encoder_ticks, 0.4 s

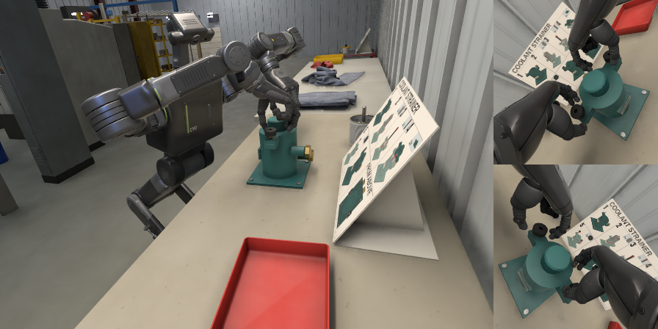R joints 120 42 -86 102 -81 68 -163, 505 -90 173, 0 0 -100, 68 73 0, 45, tips 21 17 124, 24 77 125, 6 77 125, -10 41 66, -22 39 60. L joints 132 30 -92 114 86 -80 74, 451 31 173, 0 0 -100, -98 22 0, 47, tips 15 -16 124, 24 -77 126, 7 -78 125, -10 -40 66, -21 -39 60. Torso joints 184. Base. Camera 909 -741 436, -57 70 -43, 80 59 -10
3419,2526,1070,3211,1130,2827,190,45,21,17,124,24,77,125,6,77,125,-10,41,66,-22,39,60,3547,2387,998,3349,3026,1138,2895,47,15,-16,124,24,-77,126,7,-78,125,-10,-40,66,-21,-39,60,184,0,0,2048

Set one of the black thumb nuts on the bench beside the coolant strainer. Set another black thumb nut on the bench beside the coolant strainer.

3433,2578,1063,3236,1154,2831,162,48,15,15,125,24,77,125,6,77,126,-10,40,66,-21,39,60,3549,2388,1000,3349,3029,1136,2892,46,15,-16,124,24,-78,126,7,-78,125,-10,-40,66,-21,-39,60,183,0,0,2048
